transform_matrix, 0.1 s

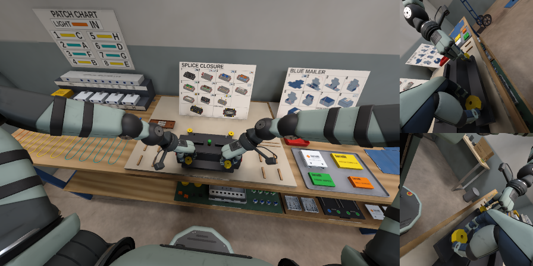R 399 -77 105, 0 0 -100, -21 98 0, 13, tips 14 22 104, 12 57 105, 5 38 53, -9 35 48. L 402 85 104, 0 0 -100, -38 93 0, 12, tips 13 -22 104, 13 -57 106, 6 -37 53, -8 -35 48. Base. Head 6 49. Camera 131 8 584, 65 7 -75, 10 -99 0
right matrix: -0.978 -0.209 -0.001 0.399 -0.209 0.978 0.002 -0.077 0.000 0.002 -1.000 0.105; gripper: 0.013; thumb: 0.014 0.022 0.104; index: 0.012 0.057 0.105; middle: 0.005 0.038 0.053; ring: -0.009 0.035 0.048
left matrix: -0.926 -0.379 0.004 0.402 -0.379 0.926 0.005 0.085 -0.005 0.003 -1.000 0.104; gripper: 0.012; thumb: 0.013 -0.022 0.104; index: 0.013 -0.057 0.106; middle: 0.006 -0.037 0.053; ring: -0.008 -0.035 0.048
base: 0.000 0.000 0.000
head: 0.103 0.851

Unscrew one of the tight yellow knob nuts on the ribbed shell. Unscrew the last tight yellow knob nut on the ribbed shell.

right matrix: -0.798 -0.603 -0.005 0.399 -0.603 0.798 -0.003 -0.076 0.006 0.000 -1.000 0.103; gripper: 0.000; thumb: 0.014 0.035 0.101; index: 0.015 0.042 0.101; middle: 0.005 0.037 0.053; ring: -0.009 0.036 0.047
left matrix: -0.684 -0.729 0.006 0.402 -0.729 0.684 -0.001 0.085 -0.003 -0.006 -1.000 0.105; gripper: 0.000; thumb: 0.014 -0.037 0.100; index: 0.015 -0.041 0.101; ring: -0.008 -0.035 0.047
